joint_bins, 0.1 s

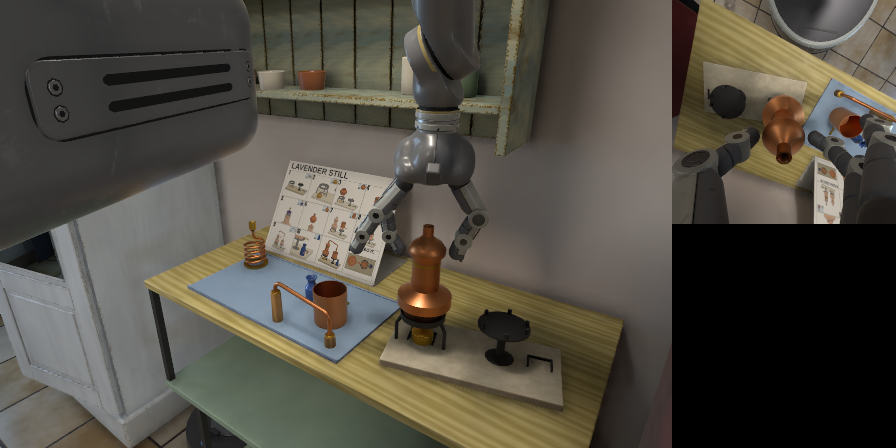R joints 23 53 8 107 -21 26 -106, 549 -139 193, 0 1 -100, -9 100 1, 65, tips 0 -45 175, 30 105 172, 0 43 178, -30 109 170. Torso joints 894. Base. Camera -84 -228 484, 87 33 -38, 34 -94 -2

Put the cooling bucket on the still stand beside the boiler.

128 128 128 128 128 128 128 117 128 128 128 128 130 126 128 128 128 128 128 128 128 128 128 128
